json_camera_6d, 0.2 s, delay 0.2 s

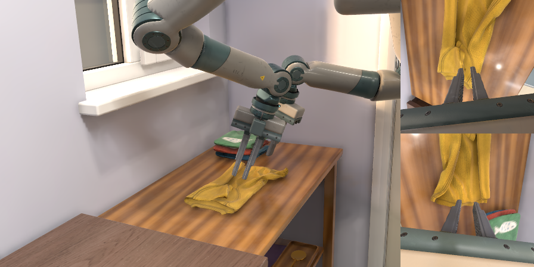R 197 45 1378, -27 86 43, -73 -47 50, 29. L 106 102 1195, -29 90 31, 94 33 -6, 17. Base. Camera 1285, -5 -96 -27
{"right": {"position": [0.197, 0.045, 1.378], "rotation": [-0.630, 0.179, -0.756, -0.729, -0.471, 0.496], "gripper": 0.029}, "left": {"position": [0.106, 0.102, 1.195], "rotation": [0.154, -0.277, 0.948, 0.944, 0.326, -0.058], "gripper": 0.017}, "base": [0.000, 0.000, 0.000]}

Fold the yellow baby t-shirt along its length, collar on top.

{"right": {"position": [0.216, 0.050, 1.361], "rotation": [-0.826, 0.081, -0.558, -0.537, -0.415, 0.735], "gripper": 0.029}, "left": {"position": [0.097, 0.107, 1.198], "rotation": [0.208, -0.262, 0.942, 0.962, 0.229, -0.149], "gripper": 0.017}, "base": [0.000, 0.000, 0.000]}
